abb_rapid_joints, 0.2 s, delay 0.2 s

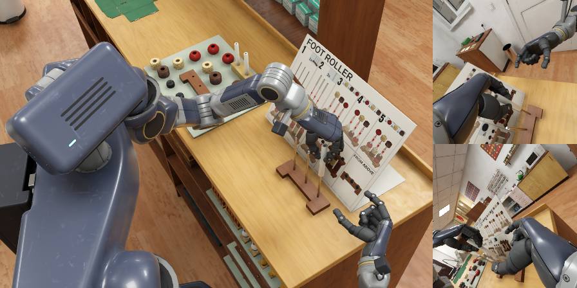R joints 28 35 -51 65 116 -58 -1, 533 29 1022, -36 93 0, 93 36 0, 50, tips 15 3 124, 15 91 125, 6 44 75, -10 40 66, -21 39 60. L joints 44 50 -52 110 47 -92 12, 495 158 1055, 2 -7 -100, -92 40 -5, 6, tips 15 -36 124, 23 -56 125, 6 -56 125, -10 -43 56, -22 -42 51. Torso joints 630. Base. Camera 231 -490 1972, 1 63 -78, 99 -14 -10
T_ROB_R: MoveAbsJ [28.1,34.8,-50.7,65.4,116.4,-57.6,-1.0], vmax, fine, tool0;
T_ROB_R: g_MoveTo 49.7;
T_ROB_R: Set_thumb [15.3,2.6,124.3];
T_ROB_R: Set_index [15.5,90.9,125.2];
T_ROB_R: Set_middle [6.1,43.5,74.7];
T_ROB_R: Set_ring [-9.7,40.1,66.4];
T_ROB_R: Set_little [-21.3,39.0,60.1];
T_ROB_L: MoveAbsJ [44.0,50.0,-51.9,110.3,47.2,-92.3,12.4], vmax, fine, tool0;
T_ROB_L: g_MoveTo 5.5;
T_ROB_L: Set_thumb [15.0,-35.7,124.4];
T_ROB_L: Set_index [23.2,-56.1,124.8];
T_ROB_L: Set_middle [6.4,-56.4,125.2];
T_ROB_L: Set_ring [-9.9,-42.5,56.0];
T_ROB_L: Set_little [-21.8,-41.7,51.2];
Set_torso [629.7];
Set_base [0.0,0.0,0.0];

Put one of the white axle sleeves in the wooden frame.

T_ROB_R: MoveAbsJ [28.1,34.8,-50.7,65.3,116.5,-57.7,-1.1], vmax, fine, tool0;
T_ROB_R: Set_middle [6.1,43.2,74.7];
T_ROB_R: Set_ring [-9.7,40.1,66.6];
T_ROB_R: Set_little [-20.6,39.2,59.3];
T_ROB_L: MoveAbsJ [50.2,37.6,-60.6,108.7,38.5,-82.5,5.1], vmax, fine, tool0;
T_ROB_L: g_MoveTo 0.0;
T_ROB_L: Set_thumb [16.0,-44.7,121.4];
T_ROB_L: Set_index [22.1,-52.1,123.8];
T_ROB_L: Set_middle [6.3,-50.3,122.1];
T_ROB_L: Set_ring [-10.2,-42.3,55.9];
T_ROB_L: Set_little [-21.4,-41.7,51.2];
Set_base [0.0,-0.1,0.0];
